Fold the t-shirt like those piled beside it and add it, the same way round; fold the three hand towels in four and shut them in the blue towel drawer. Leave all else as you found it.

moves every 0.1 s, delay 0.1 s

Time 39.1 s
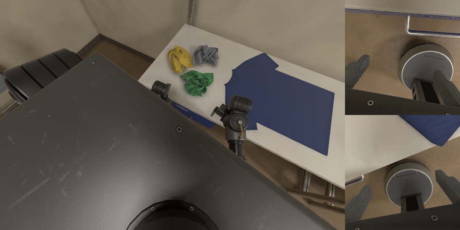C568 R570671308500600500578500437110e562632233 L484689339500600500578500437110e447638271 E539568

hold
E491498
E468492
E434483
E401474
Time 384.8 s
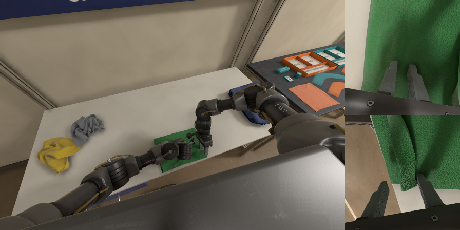C554 R547689316513591462470541586050e585588335 L505690324485588544529547417019e443627272 E486554

R495501514 L497501508
R496501510 L498501506
R498501507 L498501504
hold
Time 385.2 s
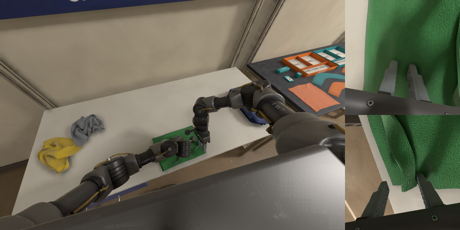C554 R546689321513591462470541586050e582587336 L504690327485588544529547416019e443626273 E486554

L499501502
hold
hold
R498497502500500500492
R497494503500500500474
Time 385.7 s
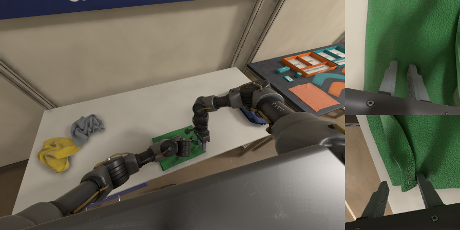C554 R545689322513591462470540586050e581587336 L503690327485588544529547417019e443626273 E486554

R496493506
R496496508500500500466
R496499511502500500500
R496503510504500501500
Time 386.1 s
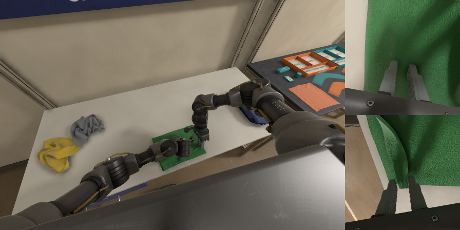C554 R544687324513591462470540586013e580586336 L503690327485588544529547417019e443626273 E486554

R498507507505500502497
R499510503505500502500
R500511501505500502500
R500509500505500501500
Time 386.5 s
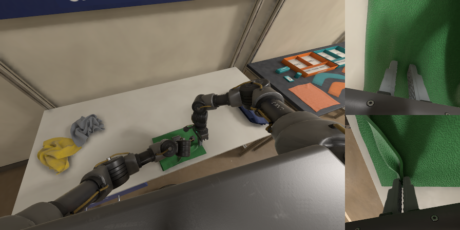C554 R543689327511594467469535589005e581586336 L503690327485588544529547417019e443626273 E486554

R500507500
hold
R500505499
hold
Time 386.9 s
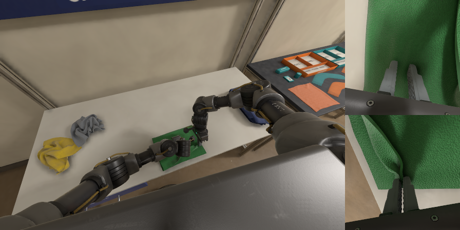C554 R543691327511595471469531590005e582587336 L503690327485588545529547417019e443626273 E486554

hold
R501505498506500503510
R502505496511500504514
R502505494512500504500
R502504495509500503514
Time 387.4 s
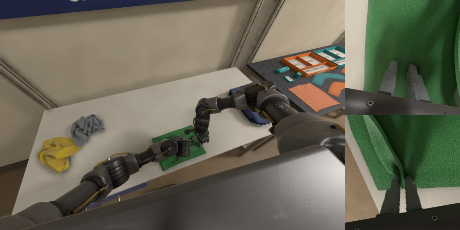C554 R544691326508597479468522592017e586587335 L504690327485588545529547417019e443626273 E486554

R501501496506500503500e511498497
R501501496504500502507
R501501496504500501500
R501501497504501501505
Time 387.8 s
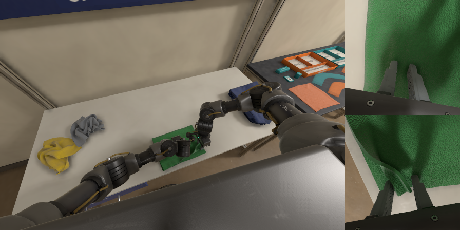C554 R544692325505599487467513594032e590587333 L503690327485588544529547417019e443626273 E486554

R502501496503500502500
R502501496503500502507
R502502496503500501500
R501502496503500501506
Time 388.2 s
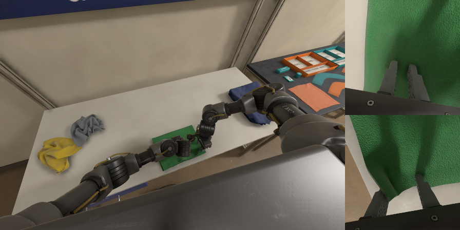C554 R544692323502600492467508594044e593587332 L503690327485588544529547417019e443626273 E486554

R501501496
R501501496502500500506
R501501496501500500500
R501501496501500500506
